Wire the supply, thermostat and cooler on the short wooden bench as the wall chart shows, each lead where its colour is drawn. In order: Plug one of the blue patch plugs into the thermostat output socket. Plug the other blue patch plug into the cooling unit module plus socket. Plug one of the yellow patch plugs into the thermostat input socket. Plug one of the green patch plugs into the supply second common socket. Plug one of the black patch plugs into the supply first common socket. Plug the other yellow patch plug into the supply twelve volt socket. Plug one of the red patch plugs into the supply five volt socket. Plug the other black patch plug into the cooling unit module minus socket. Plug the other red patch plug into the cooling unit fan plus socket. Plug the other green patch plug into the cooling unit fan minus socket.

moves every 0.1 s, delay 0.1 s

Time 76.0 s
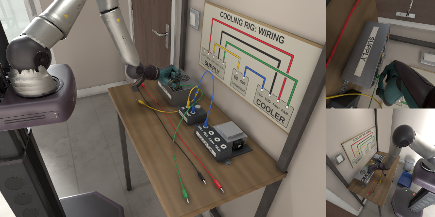C535 R519641493585550482521500598000t517538606i520550607m507544569r490541561l478540555e441531484

R499498499
R499496499t500502500
R499493499
R498488499i500499499
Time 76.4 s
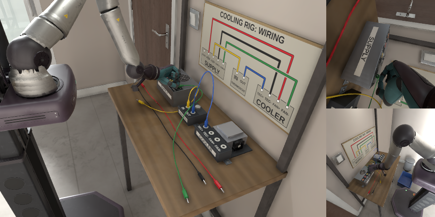C535 R519641493585550482521500598000t517538606i520550607m507544569r490541561l478540555e441530484

R497484499i500499499
R495480499t500499500i499503500m500500501r500500501l501500501
R494478500t500493501i498511500m500499503r500499503l501499502
R493477500t500489500i498515500m499500505r500498504l501498503
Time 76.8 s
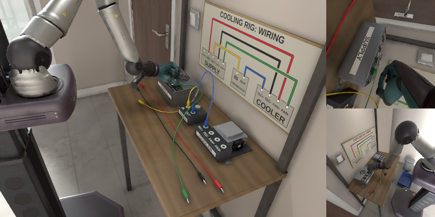C535 R518637493585550482521500598000t517538606i519551607m507544569r490541561l479540555e439526482

R492478500r500499503
R492482500t500495500m500500502r500500502l500500502
R493486500m500500501
hold
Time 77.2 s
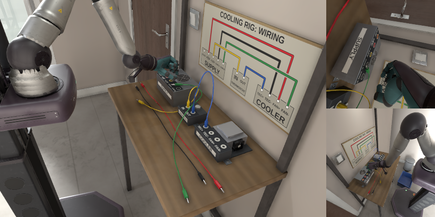C535 R516629493585550482521500598012t517528606i517566607m506543574r490540565l479538559e434519479

hold
hold
hold
R500498499500500504500
R501498499501499508500
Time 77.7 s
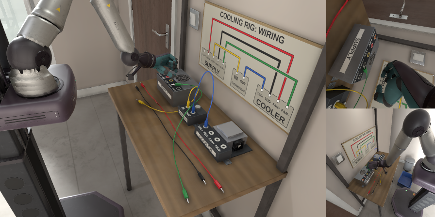C535 R515628493585550481521500598012t517528606i517567608m506543574r490540566l479539559e433518478

R503497500502499515500
R505499501503498519500
R507499502503498523500
R507500502503498524500
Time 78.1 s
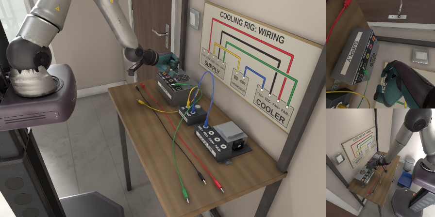C535 R516628494575564484520501598012t517528606i517567608m506543574r490540566l479539559e438511468

R507501501503498524500
R507502501503498523500
R506502500503498522500
R505502500503498520500e547507432
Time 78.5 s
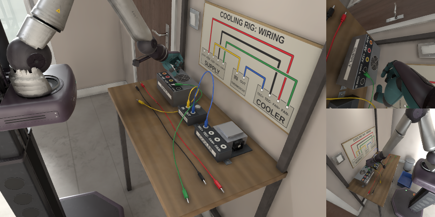C535 R517630495555583488517503599012t517528606i517567608m506543574r490540566l479539559e451508449

R504503499503498518500e551518423
R504503500502499516500e554531415
R506502500503499515500e553544411
R507500500503499515500
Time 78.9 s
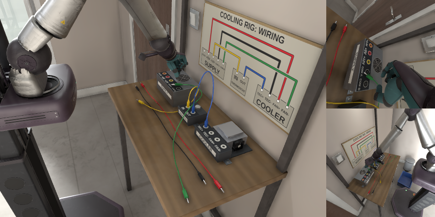C535 R518632496537593490514505599012t517528606i517567608m506543574r490540566l479539559e467516423

R506501500504498518500
R505502501504498521500
R505504501504498523500
R504505501504498524500
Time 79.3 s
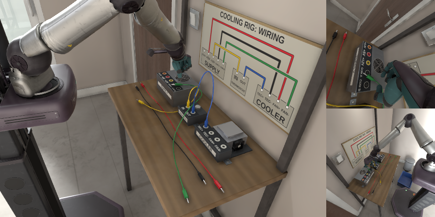C535 R520633496520598494513504599012t517528606i517567608m506543574r490540566l479539559e477531406

R504507501504498524500
R504507501504498524500
R505507501503498524500
R504507500503498523500
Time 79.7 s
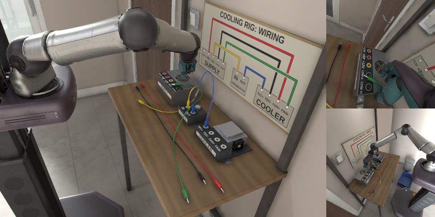C535 R521635496493600499510502600012t517528606i517567608m506543574r490540566l479539559e483551398

R503505500502498519500
R501504500502498513500
R500502500501499507500
hold
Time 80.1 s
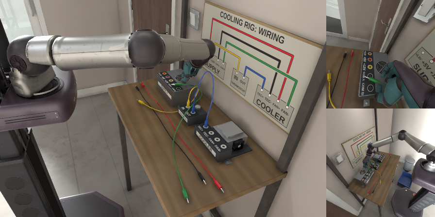C535 R521637497469595502507500600012t517528606i517567608m506543574r490540566l479539559e487564402

hold
hold
R494508503500497500500
R489516507500495500500
